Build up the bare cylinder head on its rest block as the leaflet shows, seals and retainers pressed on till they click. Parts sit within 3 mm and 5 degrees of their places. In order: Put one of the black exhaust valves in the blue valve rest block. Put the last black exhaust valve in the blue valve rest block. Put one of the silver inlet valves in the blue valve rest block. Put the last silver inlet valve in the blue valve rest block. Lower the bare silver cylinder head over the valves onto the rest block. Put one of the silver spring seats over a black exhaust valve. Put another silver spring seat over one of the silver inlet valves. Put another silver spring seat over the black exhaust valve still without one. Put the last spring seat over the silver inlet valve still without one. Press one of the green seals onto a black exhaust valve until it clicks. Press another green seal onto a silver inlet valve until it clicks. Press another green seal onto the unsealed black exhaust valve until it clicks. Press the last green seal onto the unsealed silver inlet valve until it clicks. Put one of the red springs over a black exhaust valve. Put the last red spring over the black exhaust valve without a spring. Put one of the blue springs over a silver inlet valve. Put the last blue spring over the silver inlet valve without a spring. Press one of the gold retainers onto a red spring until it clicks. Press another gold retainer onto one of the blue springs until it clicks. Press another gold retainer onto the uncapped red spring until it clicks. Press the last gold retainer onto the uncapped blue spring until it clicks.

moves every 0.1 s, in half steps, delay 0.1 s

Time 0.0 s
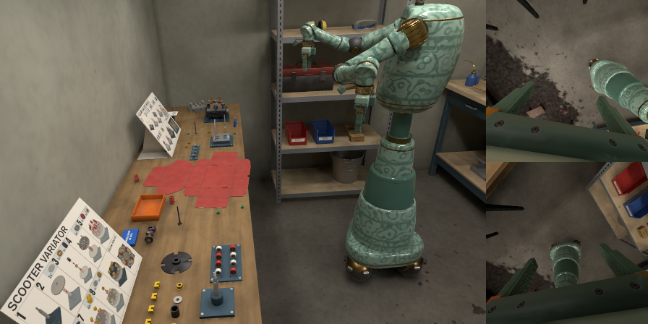C528 R591615760500600501539499592110e660583761 L611628562501600500542499591110e608592631

hold
R502502500 L500502500
R500510500e497516488 L500508500e498506500
R500520500e495532479 L502518500e496514501
R500530498e495544479 L502528500e494524501
R500536500e496548482 L500536500e494532501
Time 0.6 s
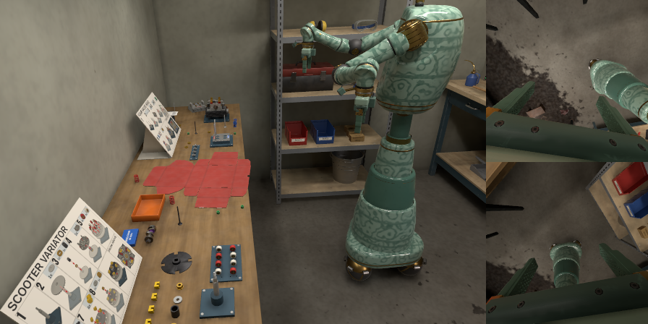C528 R592618761500600501539499592110e660586759 L611630562501600500542499591110e608594631

R502546500e495554481 L500546500e496542501
R500554500e496560476 L500554500e500550502
R500554500e497558478 L502554500e500552502
R500548498e497552486 L502548500e498544500
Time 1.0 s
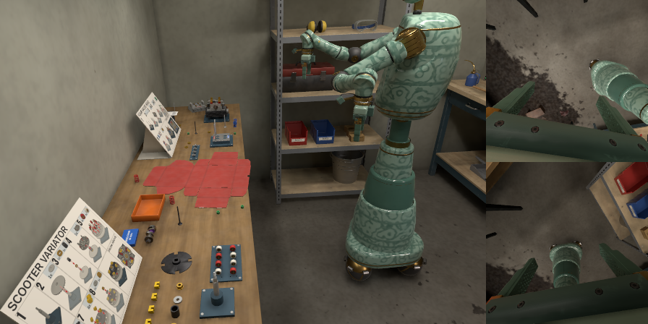C528 R591627761500600501539499592110e659597755 L611640562501600500542499591110e607603631

R500540500e497548495 L502540500e496538501
R502542500e498548499 L500540500e494540501
R502540500e499546506 L500540500e494538501
R500538500e499542513 L500538500e494536499
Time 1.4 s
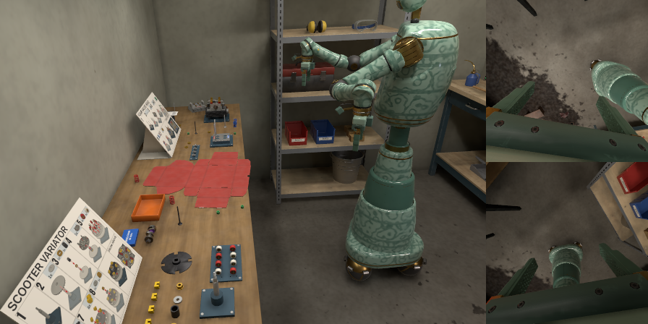C528 R591637760500600501539499592110e658608753 L611650562501600500542499591110e607612631

R500540502e499542515 L502540500e494540499
R500540502e500542516 L502540500e494540499
R500542500e499544515 L502542500e494542501
R500540500e500544516 L500540500e492540502
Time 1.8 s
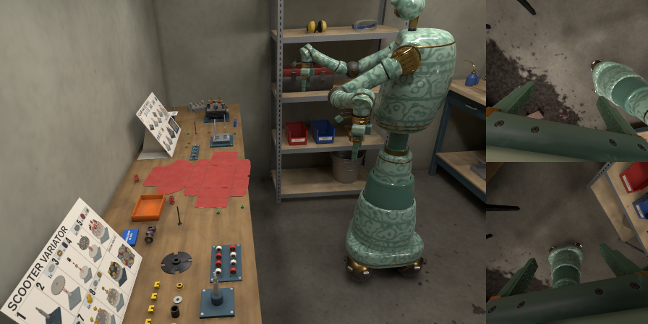C528 R591646761500600501539499592110e658617755 L611659562501600500542499591110e605620631

R502544500e500546518 L500542500e492542502
R502544500e500546516 L502544500e492542502
R500542500e500544516 L502542500e492540500
R500540502e498542517 L500540500e490540500
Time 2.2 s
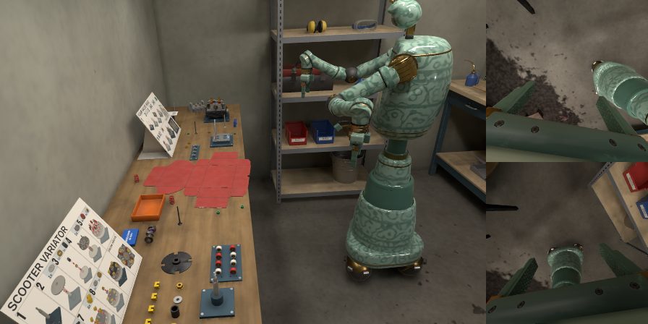C528 R591656760500600501539499592110e658629760 L611669562501600500542499591110e603631631

R500540502e498544519 L500540500e490540500
R502542500e498546519 L502542500e490542500
R502544500e498546519 L502544500e490542500
R502544500e498546517 L500544500e490542500
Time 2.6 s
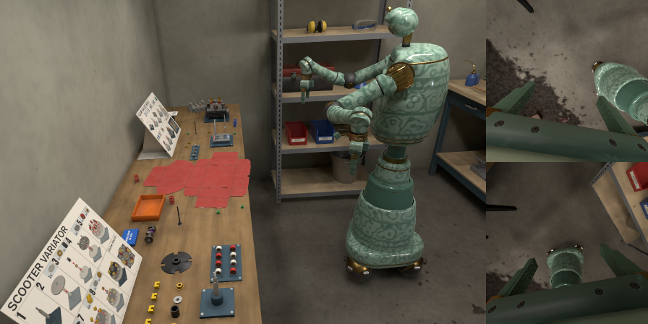C528 R591664761500600501539499592110e658636763 L611677562501600500542499591110e602637631

R500540500e498542517 L500542500e490540500
R502540500e498542517 L502542500e490540500
R502538500e498540519 L502538500e487536499
R502530500e495536522 L502530500e483530498
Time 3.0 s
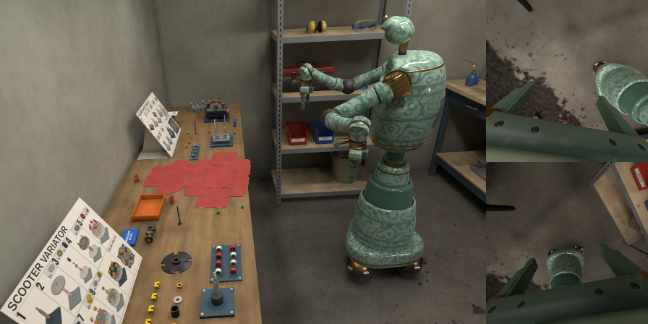C528 R591673760500600501539499592110e658646766 L611686562501600500542499591110e600646631

R500520500e494526520 L500520500e483520498
Re497514513 L500510500e489508498
R502500500 Le496500501
hold
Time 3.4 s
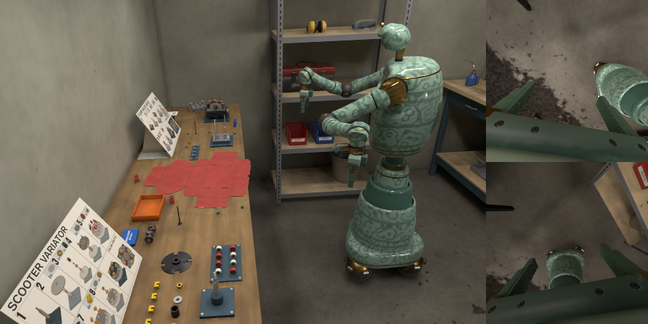C528 R591677761500600501539499592110e657651770 L611691562501600500542499591110e596650631

hold
hold
hold
hold
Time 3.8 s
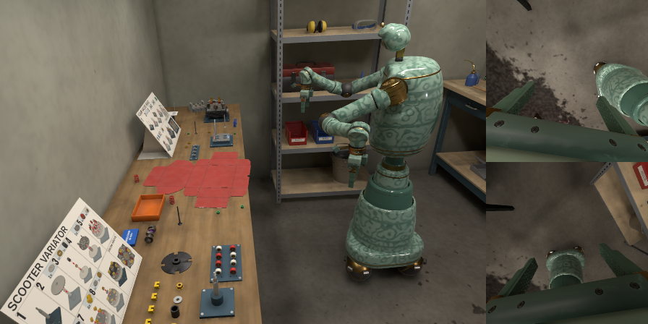C528 R591677760500600501539499592110e657651770 L611691562501600501542499591110e596650631

R500500502500498500500
R501502504502494501500
R499504506504488501500
R500504508507482503500
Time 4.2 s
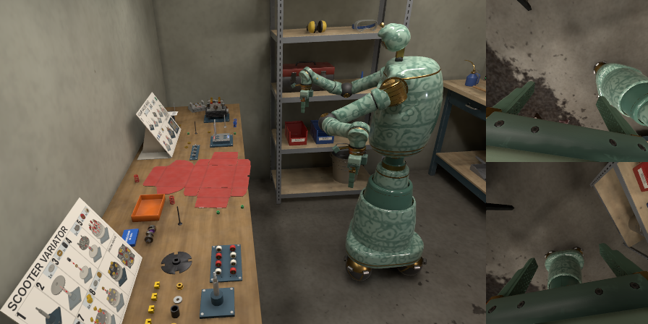C528 R591678761500600502535498594110e657651770 L611691562501600501542499591110e596650631

R500504510509478502500
R501506512513474501500
R497508515515468501500
R498508517515464501500
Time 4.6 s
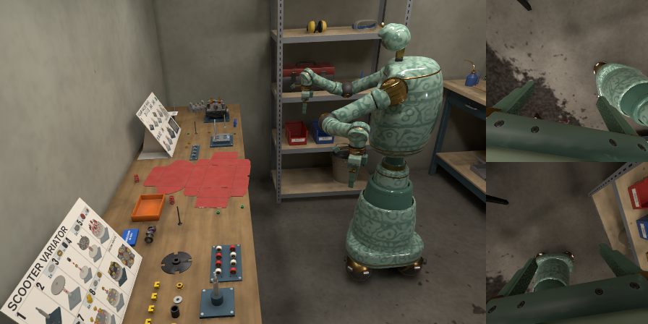C528 R591679763498600509519491598110e658652771 L611691562501600501542499591110e596650631

R498508519516458500500e506510499
R496506519520454499500e505510497 L502500500
R494506520524448496500e504508499
R495506522525444494500e507508503
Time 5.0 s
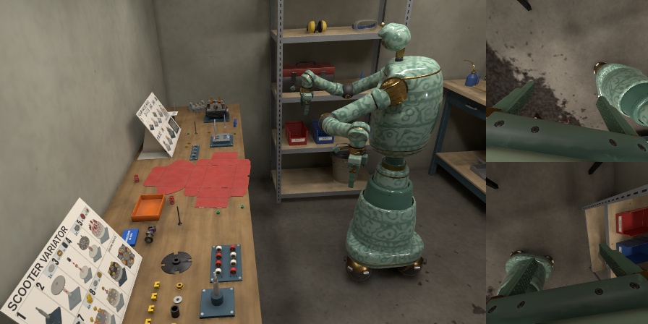C528 R590681768493597523482476596110e659654771 L611691562501600501542499591110e596650631

R493504524527440492500e507510503
R493502524529436491500e509510502
R493502522532434488500e509512504
R490500521535430484500e509510504
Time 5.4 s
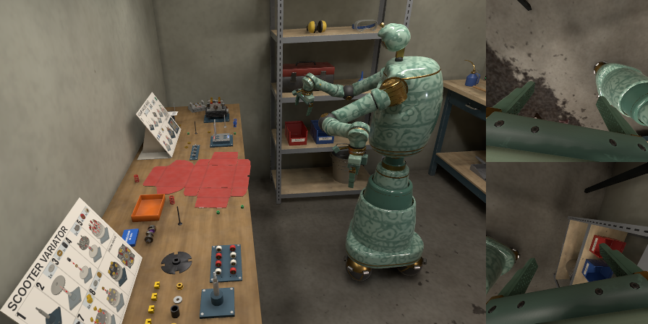C528 R588681772487592536446463575110e660655771 L611691562501600500542499591110e596650631

R488502519539428481500e509512504
R488498517542424478500e511512504
R487496515545422473500e513512503
R486492511548422468500e511512504
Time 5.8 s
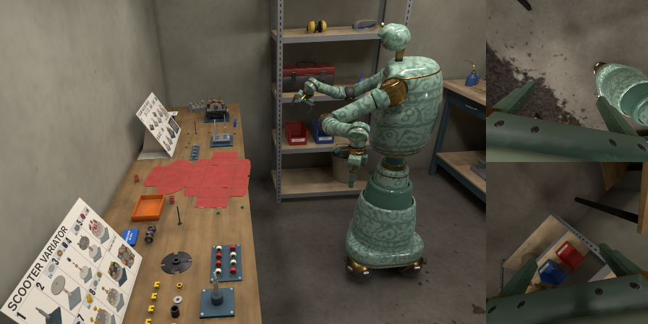C528 R586681776477582552412460524110e663658772 L611691562501600500542499591110e596650631

R485490508553420465500e513514503
R484490502557418462500e515514505
R483488498560418459500e515514505
R483488490566420456500e515514503
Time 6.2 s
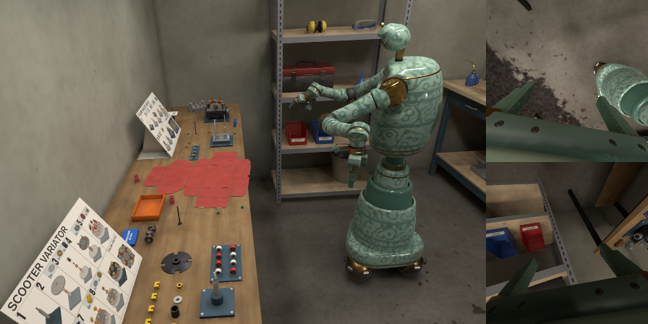C528 R582679777460565564413495451110e666661773 L611691562501600501542499591110e596650631

R477488479571418453500e514516499
R457488448582414454500e506520482
R432492403589408461500e496528458
R416494361589408469500e490530439
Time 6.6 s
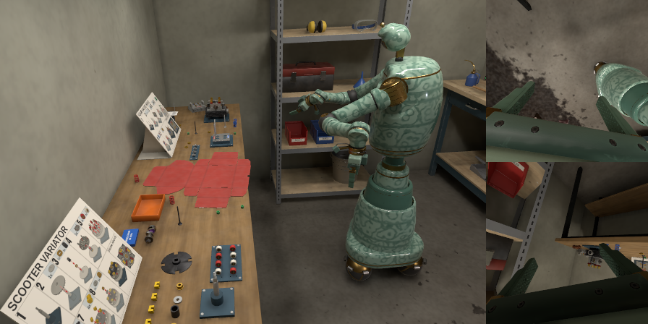C528 R575677769441546566455549425110e667663772 L611691562501600500542499591110e596650631

R418490332589408477500e488528433
R431470335596414490500e497526445
R453420394606430512500e512520483
R477370464610448532500e527512527
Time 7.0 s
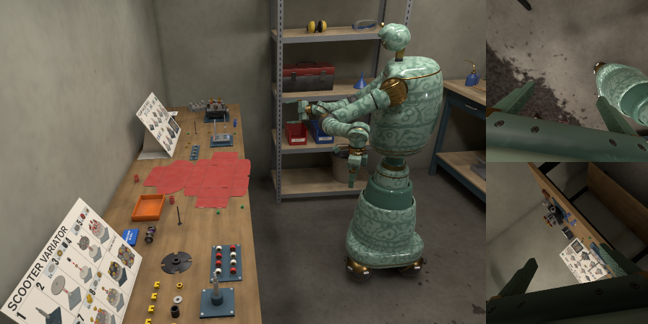C528 R559673737410518540503593465110e665669759 L611691562501600501542499591110e596650631

R494358493600456540500e530498557
R501380485575454538500e522482569
R506408472554448528500e514468571
R514428464543444519500e514462571
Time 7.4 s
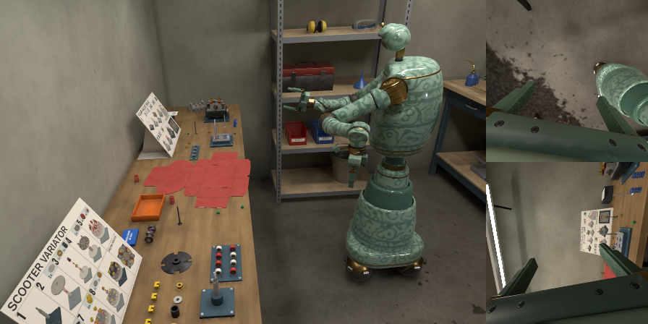C528 R558645731403475499476593528110e670667772 L611691562501600501542499591110e596650631

R526444463542444511500e516458568
R539460464543446506500
R548476470544448504500
R556490477545448498500
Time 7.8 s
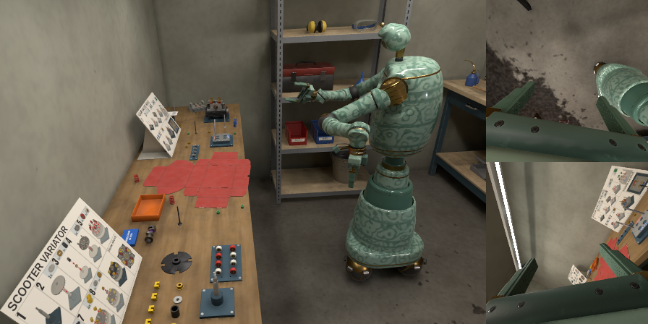C528 R564638724412476460459582541110e673660782 L611691562501600501542499591110e596650631

R566502484546450493500
R573512495547454491500
R578522506549458489500
R580530518548462485500e531452546
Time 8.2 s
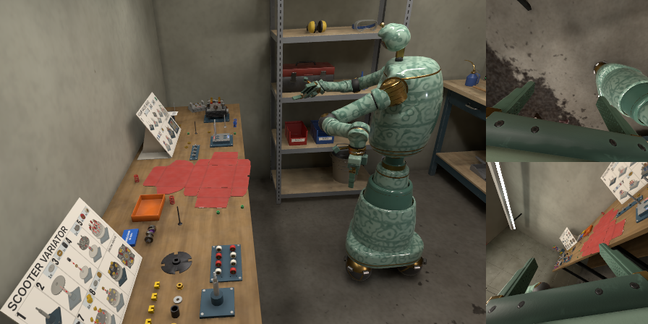C528 R578640722430499428447568550110e678651793 L611691562501600501542499591110e596650631

R581536530547466483500e531458538
R584538542549468480500e535458535
R586536552549470480500e536456533
R582536561546476479500e535458529
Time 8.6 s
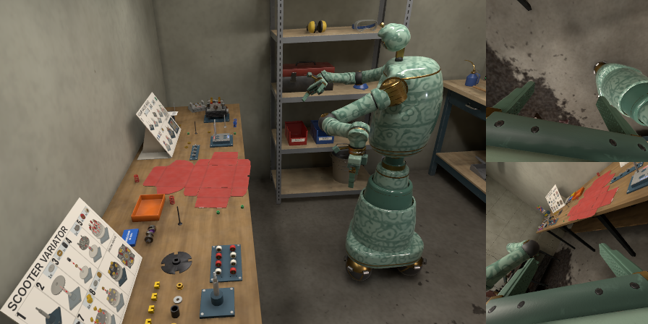C528 R597649730454537420440554560110e688639804 L611691562501600501542499591110e597650631

R580534570546478479500e535460527
R577530576547482481500e537462524
R576526581547484481500e536464520
R575520585545488481500e537464518
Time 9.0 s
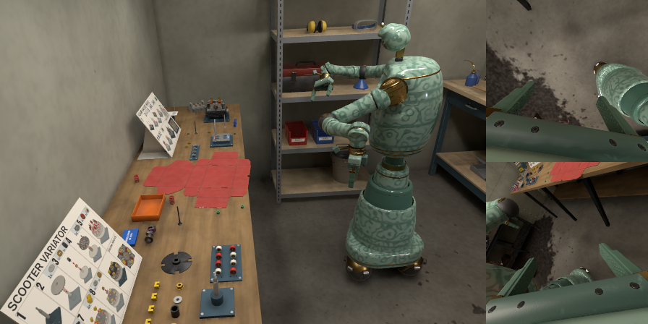C528 R614656746471568433438540567110e696632809 L611691562501600501542499591110e596650631

R570516586543490482500e537468516
R568512587541492482500e534472513
R563506586540492485500e533474511
R558500583538494485500e531474509
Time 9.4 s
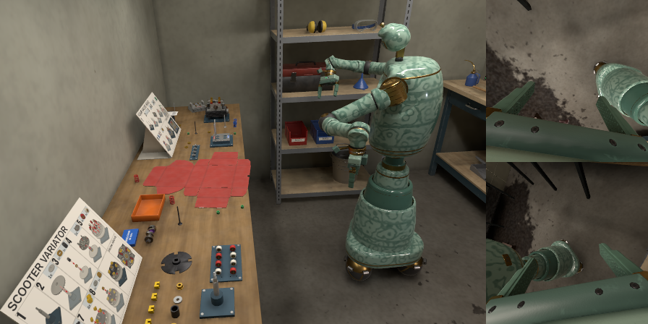C528 R627659762483586451437528572110e702627811 L611691562501600501542499591110e596650631

R554496580536496487500e529478508
R550494574532498488500e528480506
R545492568530498489500e528482506
R541490562527498492500e523484503
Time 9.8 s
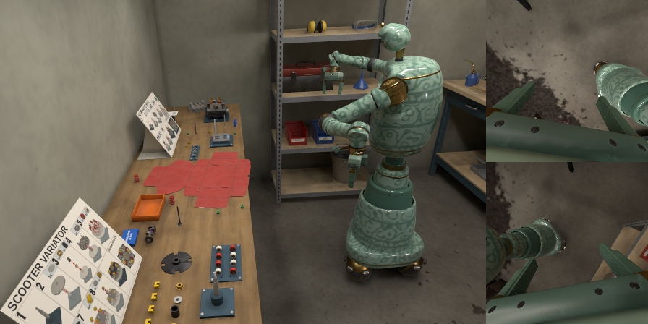C528 R639658780493597476436514575110e710622813 L611691562501600500542499591110e596650631

R538490555525498492500e523488503
R531490546521496493500e517490502
R526492541519494493500e511492502
R520492534516494496500e513494501
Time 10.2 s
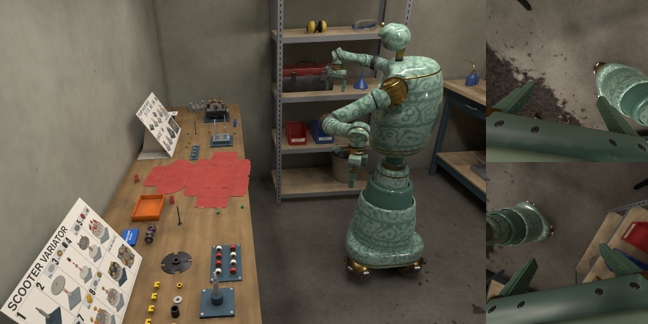C528 R645657789497599490434506575110e714620814 L611691562501600501542499591110e597650631

R519492526514496497500e508494500
R515494519512496497500
R509498512
R504498507504498499500
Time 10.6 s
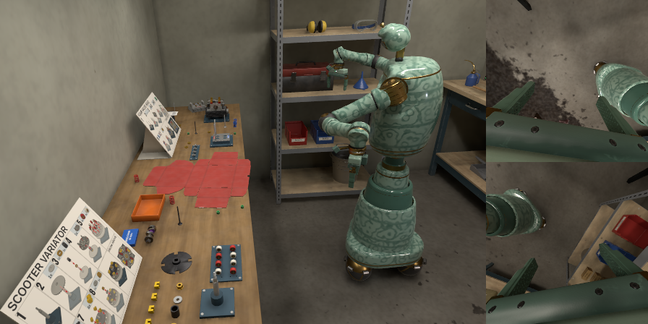C528 R648656795499600499431500573110e716619814 L611691562501600500542499591110e596650631

hold
hold
hold
hold
B501500502
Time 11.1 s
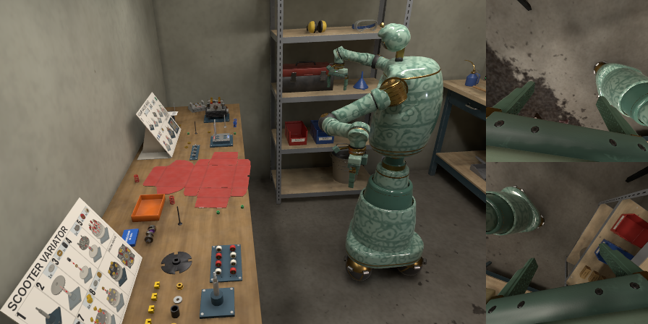C528 R649656795500600500431500572110e716619814 L611691562501600501542499591110e596650631

B503501504
B505502506
B506502507
B507502509
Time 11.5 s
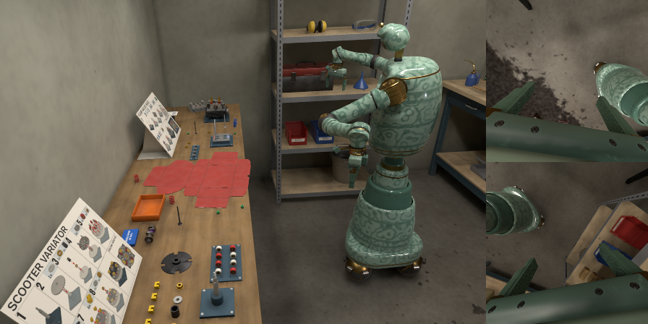C528 R645656794500600500430500571110e712619814 L611691560501600501541499591110e595650629

B509503511
B510504513
B512504515
B513504516
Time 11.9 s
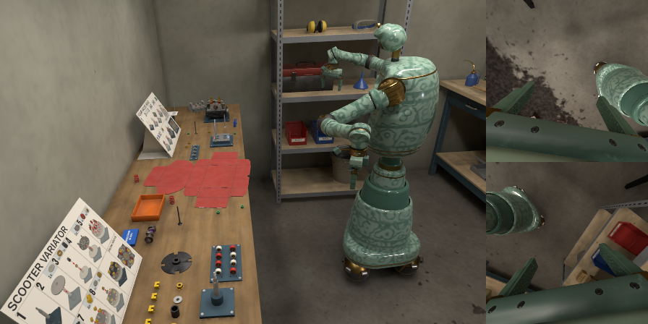C528 R636656793500600500427500569110e702619815 L611691557501600501537499593110e593650625

B514505518
B515506520
B517506521
B518506522
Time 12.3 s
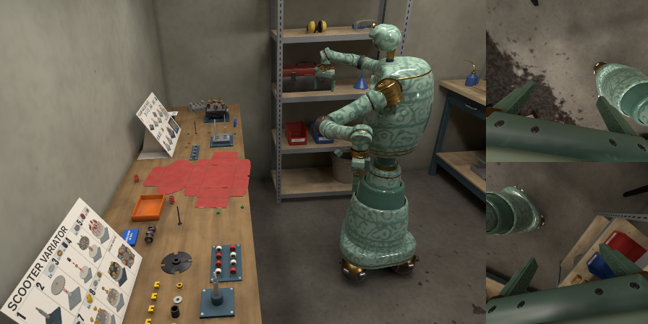C528 R623656789500600500423500564110e688619815 L611691553501600501532499595110e589650620

B519507524
B520507526
B522508528
B523508529
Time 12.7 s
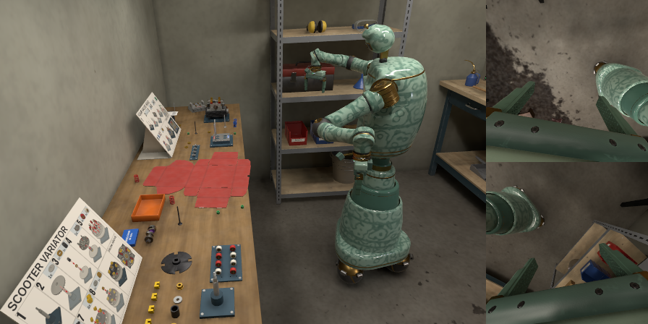C528 R606656783500600500419500558110e669619814 L611691547501600501525499597110e584650612

B524509530
B524509531
B525509532
B527510534
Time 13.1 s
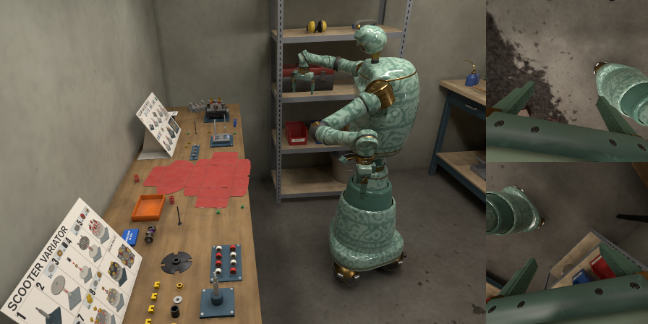C528 R588656776500600500415500552110e651619812 L612691541501600501517499598110e581650605

B528510535
B528510536
B529511537
B530511538
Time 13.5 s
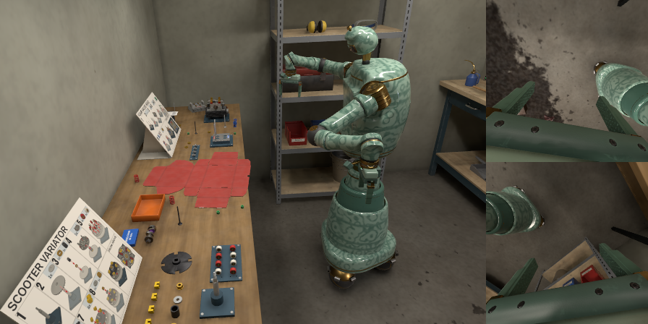C528 R566656764500600500410500543110e625619806 L614691533501600501507499600110e576650593

B530511539
B531512540
B532512540
B532512541
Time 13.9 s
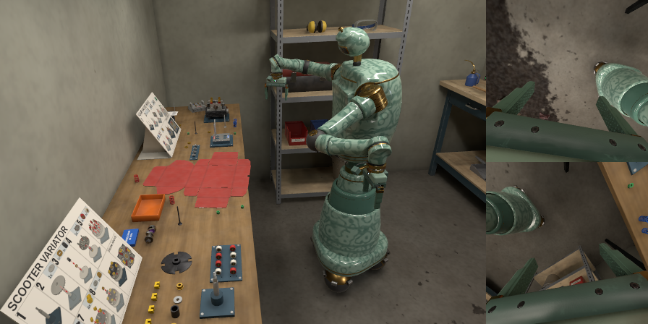C528 R540656746500600500405500531110e590619794 L618691523500600501494499600110e572650576

B532512542
B532512541
B533512541
B533512542
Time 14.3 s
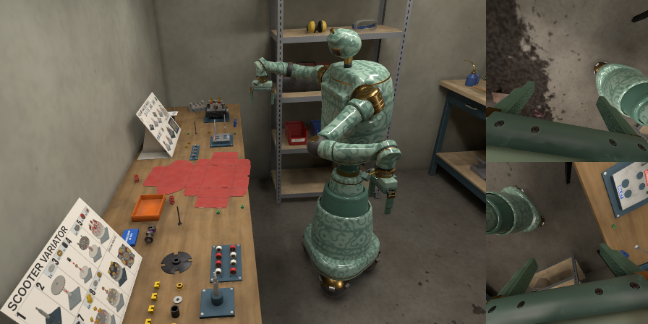C528 R520656729500600500402500520110e569619784 L622691515500600501484499599110e571650565

B534513543
B534513544
B534513543
B534513544
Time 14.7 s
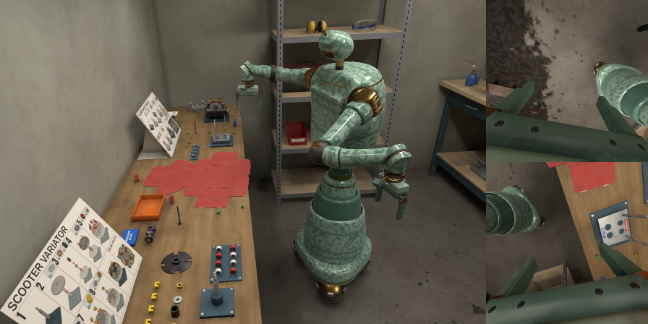C528 R497656702500600500400500506110e534619762 L628691505500600501470499595110e571650546

B534513543
B533512542
B534512543
B533512542
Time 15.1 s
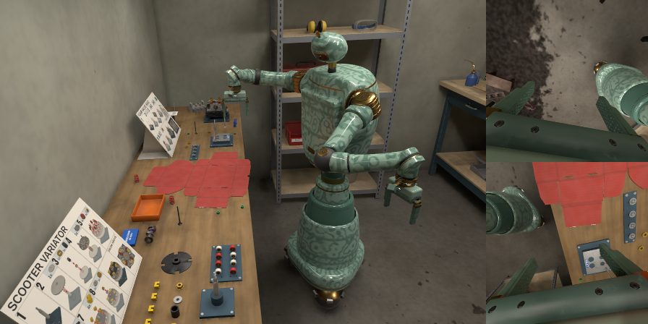C528 R482656680500600500400500495110e515619746 L634691499500600501459499591110e572650534

B533513543
B532513541
B532512541
B532511540
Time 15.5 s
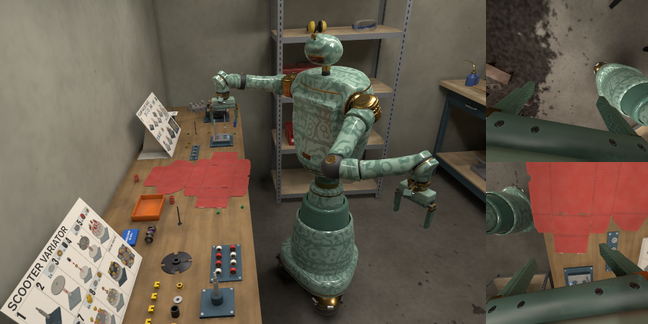C528 R469656653500600500401500483110e493619723 L642691492500600501448499586110e576650520

B532511540
B530512538
B530512538
B529511537
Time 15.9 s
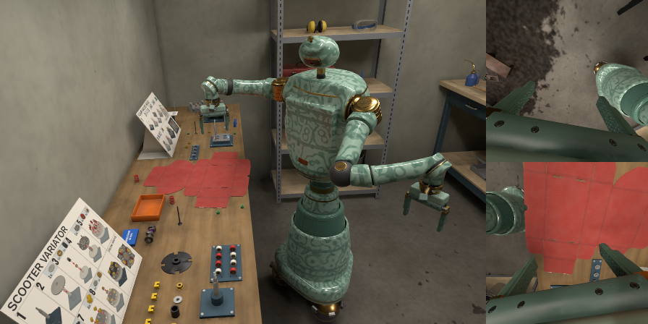C528 R458656623500600500404500470110e471619692 L650691486500600501438499578110e582650503

B529510537
B528510536
B527510534
B526510533
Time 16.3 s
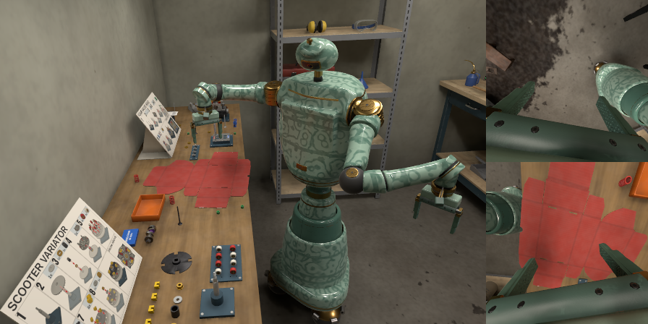C528 R452656599500600500408500460110e458619668 L658691482500600501430499571110e588650492

B525509532
B524509531
B523508530
B522508528
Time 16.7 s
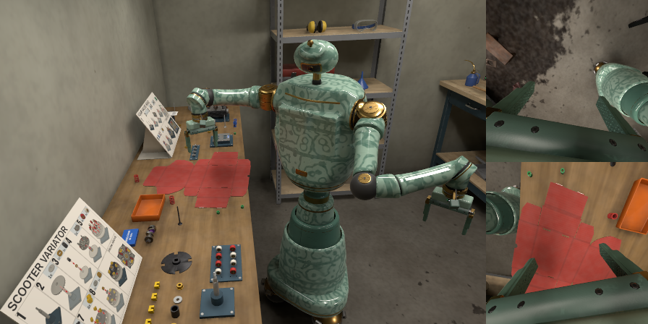C528 R449656576500600500412500452110e449619646 L664691479500600501424499565110e594650483

B521507527
B520507525
B518507523
B517506522
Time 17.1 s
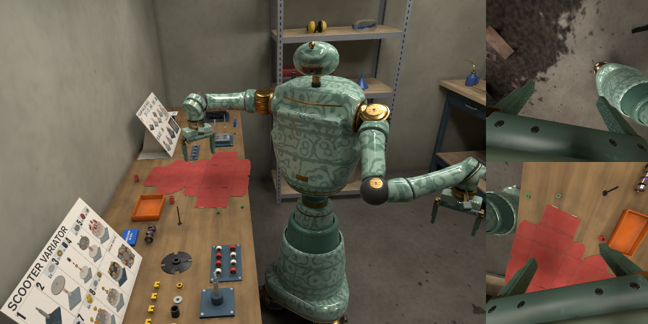C528 R448656560500600500416500446110e444619632 L670691477500600501419499559110e599650477

B516506521
B515505519
B514505517
B513504515
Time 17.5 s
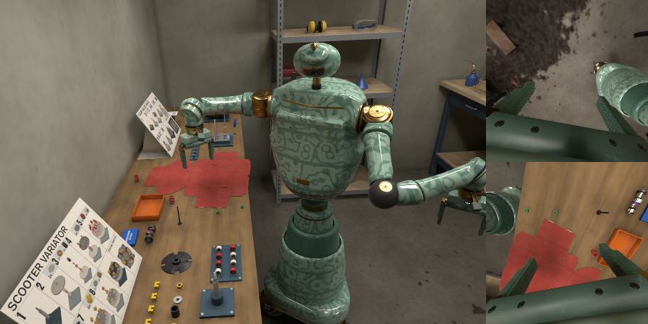C528 R448656546500600500419500442110e440619617 L674691476500600501416499554110e604650472

B511504514
B509503512
B508503510
B507502508
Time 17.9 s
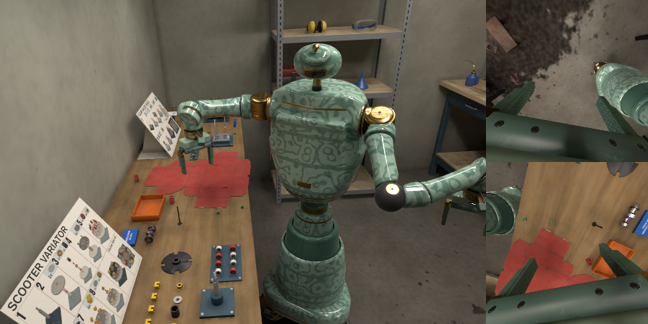C528 R449656536500600500421500438110e437619606 L677691476500600501414499551110e607650468

B505502507
B504501505
B503501503
hold
